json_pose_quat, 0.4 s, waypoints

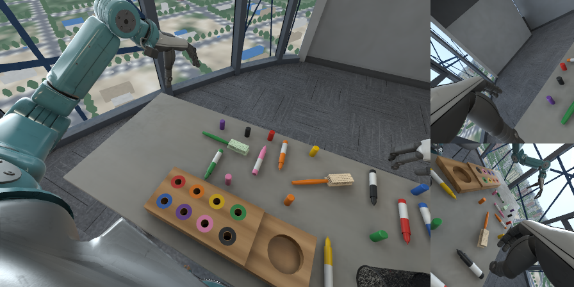R 617 -218 143, 25 3 -97, -11 99 0, 33, tips 15 23 124, 21 71 126, 4 71 125. L 560 410 220, 14 -3 -99, -98 17 -14, 96, tips 15 12 123, 21 -106 124, 4 -106 125. Base. Head 32 51. Camera 161 41 537, 53 34 -77, 54 -84 0
{"right": {"position": [0.617, -0.218, 0.143], "rotation": [0.127, -0.055, 0.990, 0.008], "gripper": 0.033, "thumb": [0.015, 0.023, 0.124], "index": [0.021, 0.071, 0.126], "middle": [0.004, 0.071, 0.125]}, "left": {"position": [0.560, 0.410, 0.220], "rotation": [0.045, -0.642, 0.763, -0.055], "gripper": 0.096, "thumb": [0.015, 0.012, 0.123], "index": [0.021, -0.106, 0.124], "middle": [0.004, -0.106, 0.125]}, "base": [0.000, 0.000, 0.000], "head": [0.566, 0.886]}

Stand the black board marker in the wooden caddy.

{"right": {"position": [0.618, -0.219, 0.031], "rotation": [0.129, -0.055, 0.990, 0.007], "thumb": [0.015, 0.023, 0.125]}, "left": {"position": [0.559, 0.410, 0.220]}}
